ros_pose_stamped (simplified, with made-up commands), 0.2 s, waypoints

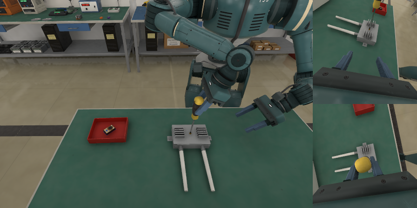R 502 -120 198, 8 -39 -92, -97 -26 3, 33. L 440 71 103, 26 -74 -62, -94 -33 0, 70. Base. Camera 922 -157 591, -70 -19 -69, -25 97 -1
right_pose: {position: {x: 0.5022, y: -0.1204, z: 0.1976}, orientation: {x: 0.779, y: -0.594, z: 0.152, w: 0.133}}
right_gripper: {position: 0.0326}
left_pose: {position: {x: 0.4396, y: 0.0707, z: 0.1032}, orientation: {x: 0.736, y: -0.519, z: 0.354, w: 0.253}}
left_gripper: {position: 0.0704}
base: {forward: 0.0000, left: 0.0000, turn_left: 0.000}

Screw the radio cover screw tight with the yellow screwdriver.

right_pose: {position: {x: 0.5055, y: -0.1228, z: 0.1955}, orientation: {x: 0.599, y: -0.775, z: 0.121, w: 0.164}}
right_gripper: {position: 0.0000}
left_pose: {position: {x: 0.4396, y: 0.0705, z: 0.1033}, orientation: {x: 0.736, y: -0.519, z: 0.354, w: 0.253}}
base: {forward: 0.0000, left: -0.0001, turn_left: 0.000}
